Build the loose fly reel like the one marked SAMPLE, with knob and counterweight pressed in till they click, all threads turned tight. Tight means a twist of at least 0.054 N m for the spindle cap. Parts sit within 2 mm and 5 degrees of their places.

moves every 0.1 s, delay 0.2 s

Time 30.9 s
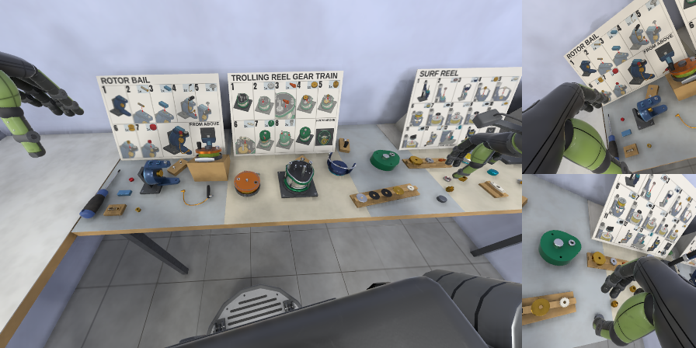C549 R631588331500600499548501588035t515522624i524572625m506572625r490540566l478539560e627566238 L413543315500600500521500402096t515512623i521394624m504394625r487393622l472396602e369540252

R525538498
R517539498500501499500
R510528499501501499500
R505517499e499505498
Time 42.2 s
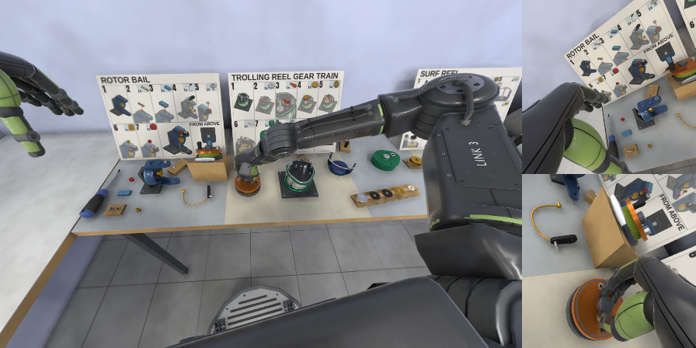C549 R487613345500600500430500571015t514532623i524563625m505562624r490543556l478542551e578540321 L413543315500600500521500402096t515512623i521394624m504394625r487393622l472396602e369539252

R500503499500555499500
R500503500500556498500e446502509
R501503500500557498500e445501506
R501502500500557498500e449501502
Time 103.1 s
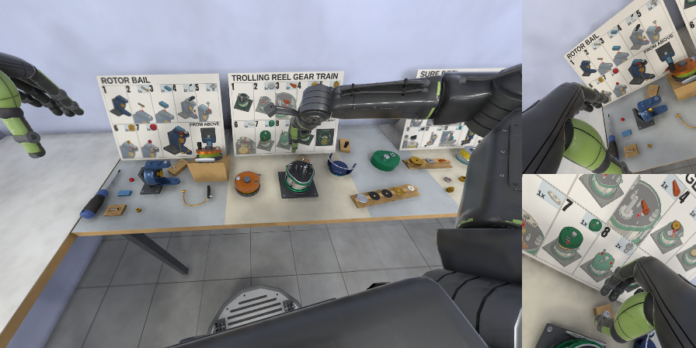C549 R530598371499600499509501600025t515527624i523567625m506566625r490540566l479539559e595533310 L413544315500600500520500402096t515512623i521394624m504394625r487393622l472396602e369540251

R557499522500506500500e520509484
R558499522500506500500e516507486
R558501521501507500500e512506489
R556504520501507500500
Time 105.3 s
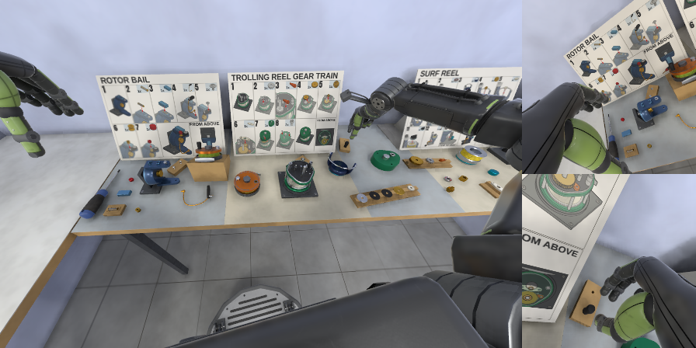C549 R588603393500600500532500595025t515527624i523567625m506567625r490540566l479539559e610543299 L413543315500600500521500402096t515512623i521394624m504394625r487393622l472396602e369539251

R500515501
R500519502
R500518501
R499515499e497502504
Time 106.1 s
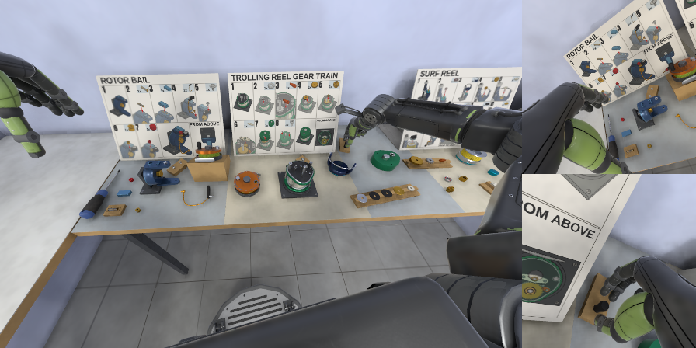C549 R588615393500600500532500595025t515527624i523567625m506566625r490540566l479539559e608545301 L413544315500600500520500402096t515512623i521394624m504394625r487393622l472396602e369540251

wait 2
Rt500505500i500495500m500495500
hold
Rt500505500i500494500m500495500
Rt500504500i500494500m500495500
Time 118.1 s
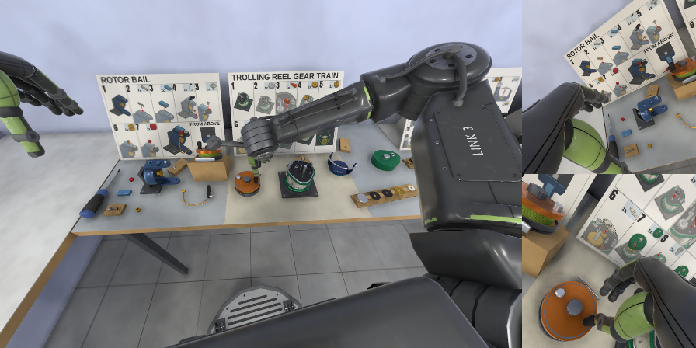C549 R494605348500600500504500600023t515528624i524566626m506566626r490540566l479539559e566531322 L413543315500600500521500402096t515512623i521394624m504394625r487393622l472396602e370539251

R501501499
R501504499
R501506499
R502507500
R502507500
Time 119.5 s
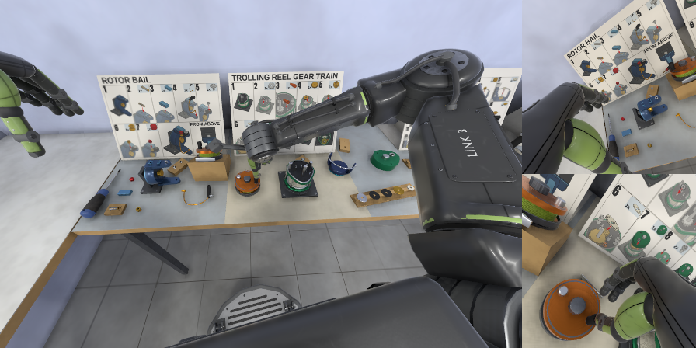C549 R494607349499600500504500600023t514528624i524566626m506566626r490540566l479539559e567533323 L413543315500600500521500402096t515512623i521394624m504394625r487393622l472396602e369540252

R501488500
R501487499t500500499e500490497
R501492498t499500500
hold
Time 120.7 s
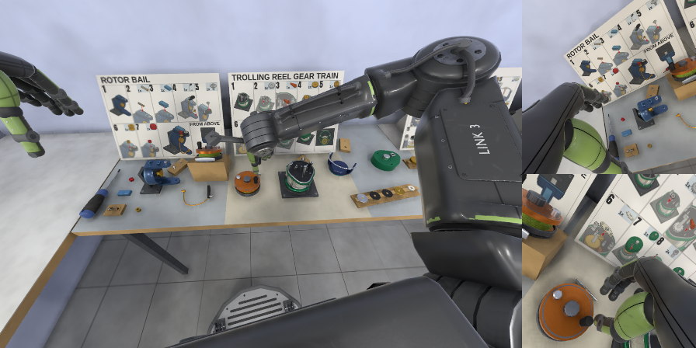C549 R494602348500600500504500600026t515526625i524568626m507568626r490540566l479539559e567529321 L413543315500600500521500402096t515512623i521394624m504394625r487393622l472396602e370539251

R516466479
R518470475e518482486
R514478480
R509486487
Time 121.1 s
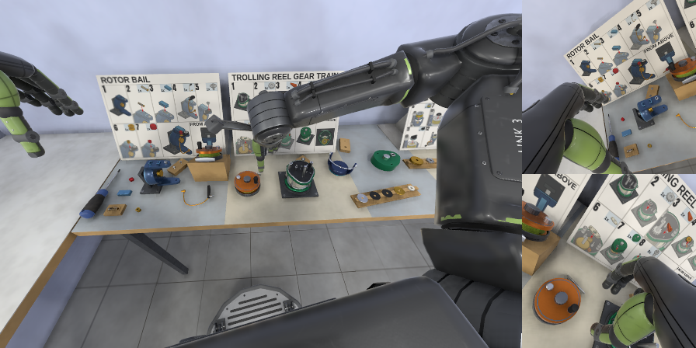C549 R499588341500600500504500600050t515514625i524579626m507580626r490540566l479539559e573523317 L413543315500600500520500402096t515512623i521394624m504394625r487393622l472396602e369539251

R505494494
R502498498
hold
hold
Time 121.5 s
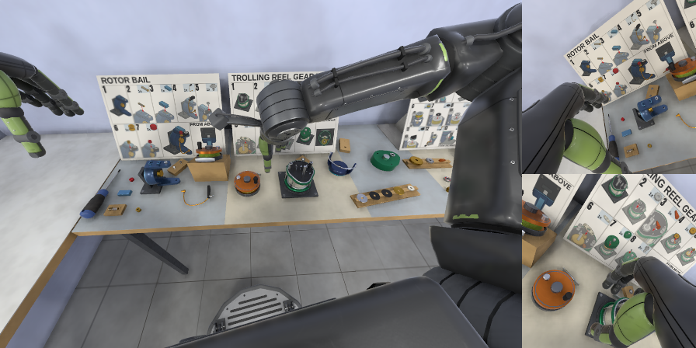C549 R503583336500600500504500600050t515514625i524579626m507580626r490540566l479539559e577519314 L413544315500600500521500402096t515512623i521394624m504394625r487393622l472396602e369540252

hold
hold
hold
hold
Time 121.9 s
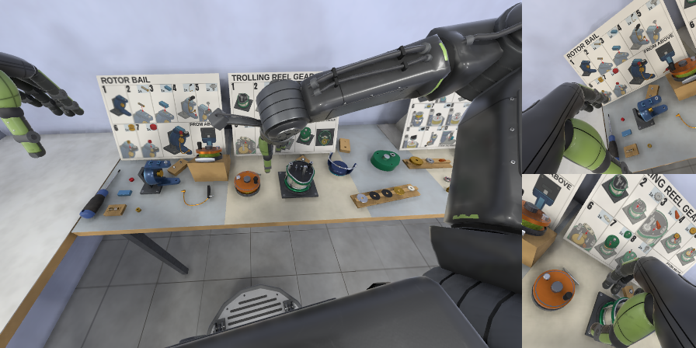C549 R503583336500600500504500600050t515514625i524579626m507580626r490540566l479539559e577519314 L413544315500600500520500402096t515512623i521394624m504394625r487393622l472396602e369540251

hold
hold
hold
hold
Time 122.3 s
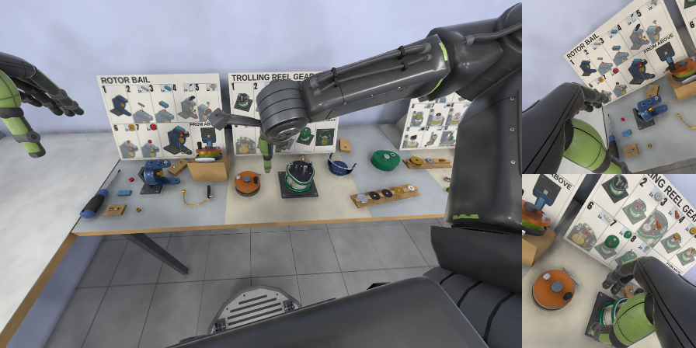C549 R503583336500600500504500600050t515514625i524579626m507580626r490540566l479539559e577519314 L413544315500600500521500402096t515512623i521394624m504394625r487393622l472396602e369540251

done
